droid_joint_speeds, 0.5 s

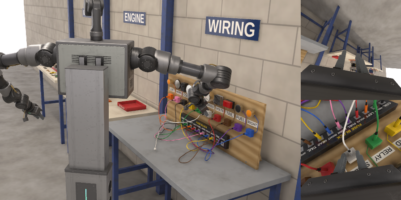R joints 19 79 -51 111 -20 -52 148, 477 -577 213, 61 -37 -70, 75 54 38, 30. L joints 19 84 -84 110 20 -14 70, 383 486 137, 69 -18 -71, 26 97 0, 30. Torso joints 937. Base. Camera -1596 -484 865, 95 12 -27, 13 -99 3

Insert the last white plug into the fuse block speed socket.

[-0.01, 0.15, 0.03, 0.42, -0.23, -0.17, 0.17, 0.73, 0.00, 0.00, 0.00, 0.00, 0.00, 0.00, 0.00, 0.73, 0.000, 0.000, 0.000, 0.000]
